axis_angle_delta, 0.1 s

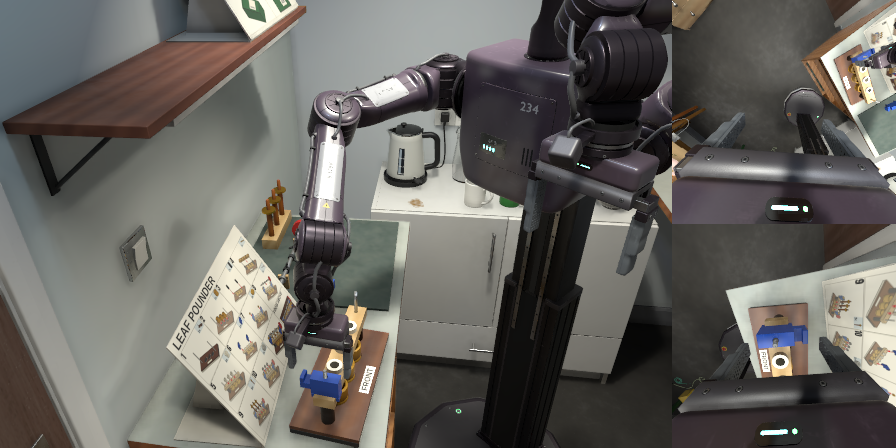R 573 -61 171, 0 0 -100, 59 -81 0, 100. L 432 301 575, 0 0 -100, 0 -100 0, 110. Base. Camera 975 542 930, -52 -68 -52, -78 62 -4

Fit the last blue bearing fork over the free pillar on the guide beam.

right position: -2.5 -3.4 1.2; rotation: -0.20 0.98 -0.01 0.2
left position: 0.0 0.0 0.0
base: 0.0 0.0 0.0
